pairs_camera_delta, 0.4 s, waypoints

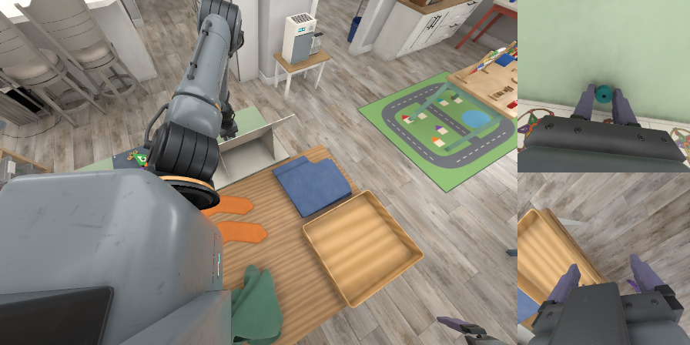R 478 422 414, 14 43 89, 5 90 -44, 94. L -157 -177 951, 0 45 89, 89 -41 21, 34. Base. Head 86 63. Camera 782, 0 -45 -89

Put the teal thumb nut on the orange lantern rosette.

R: position x=+0 y=+0 z=+0 | L: position x=+0 y=-1 z=-2 grip=-34
